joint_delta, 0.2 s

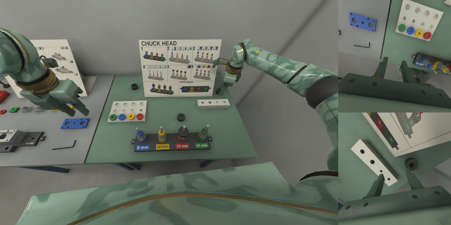R joints 74 49 -75 75 -135 104 113, 536 -358 82, -2 1 -100, 87 -50 -2, 58. L joints 86 65 -73 127 134 -123 100, 372 275 217, 0 0 -100, -6 -100 0, 37. Torso joints 376. Base. Camera 122 -9 540, 54 -7 -84, -12 -99 0

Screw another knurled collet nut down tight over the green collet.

R497437507338503461471500 L500500500500500500499500 B500500500
